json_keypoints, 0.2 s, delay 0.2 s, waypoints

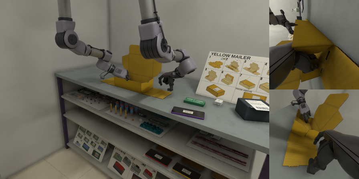R 401 -203 47, 7 22 -97, 42 88 23, 33, tips 15 13 111, 24 79 112, 5 43 74, -11 40 66, -27 37 60. L 416 113 20, 77 0 -64, 0 100 0, 1, tips 12 -35 124, 21 -53 126, 5 -49 123, -12 -43 55, -28 -40 50. Base. Camera -562 -643 406, 77 54 -34, 58 -81 3
{"right": {"points": [392.6, -229.6, 163.9, 390.0, -226.2, 41.1, 411.9, -179.8, 53.2], "thumb": [15.4, 13.3, 111.1], "index": [23.7, 78.5, 112.4], "middle": [5.0, 43.4, 74.4], "ring": [-11.3, 40.1, 66.1], "little": [-26.9, 37.2, 59.9]}, "left": {"points": [324.0, 113.3, 96.7, 416.4, 123.3, 20.1, 416.3, 102.8, 20.1], "thumb": [12.2, -35.4, 124.2], "index": [20.9, -52.8, 126.0], "middle": [5.0, -49.0, 123.5], "ring": [-11.8, -43.0, 55.5], "little": [-27.8, -40.3, 50.3]}, "base": [0.0, 0.0, 0.000]}

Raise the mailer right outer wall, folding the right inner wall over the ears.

{"right": {"points": [394.8, -240.1, 133.8, 383.1, -234.3, 11.7, 407.2, -189.4, 22.7], "thumb": [15.1, 13.4, 111.1], "index": [23.5, 79.7, 112.8], "ring": [-11.1, 40.1, 66.2], "little": [-27.1, 37.1, 59.9]}, "left": {"points": [316.2, 113.2, 81.6, 408.1, 121.6, 4.3, 407.7, 101.6, 4.2], "thumb": [15.9, -50.1, 120.1], "index": [20.0, -44.9, 123.2], "middle": [5.0, -47.5, 122.6], "ring": [-11.7, -43.1, 55.4], "little": [-27.3, -39.5, 51.2]}, "base": [-0.1, 0.3, 0.000]}
